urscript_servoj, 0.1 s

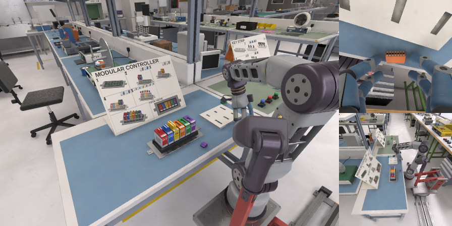R joints 26 -17 126 -16 86 47, 475 -158 25, -35 -12 -93, 34 -94 0, 51, tips 18 -33 147, 18 33 147, -18 33 147, -18 -33 147. Torso joints 111. Base. Camera 137 493 520, 69 -46 -55, -57 -82 -4
servoj([0.4608, -0.2884, 2.2074, -0.2720, 1.4990, 0.8190])
rq_move(153)
set_thumb([0.018, -0.033, 0.147])
set_index([0.018, 0.033, 0.147])
set_middle([-0.018, 0.033, 0.147])
set_ring([-0.018, -0.033, 0.147])
set_torso([0.111])
set_base([0.000, 0.000, 0.0000])

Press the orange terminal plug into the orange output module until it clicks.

servoj([0.4611, -0.2883, 2.2122, -0.2719, 1.4936, 0.8195])
set_thumb([0.018, -0.034, 0.147])
set_index([0.018, 0.034, 0.147])
set_ring([-0.018, -0.034, 0.147])
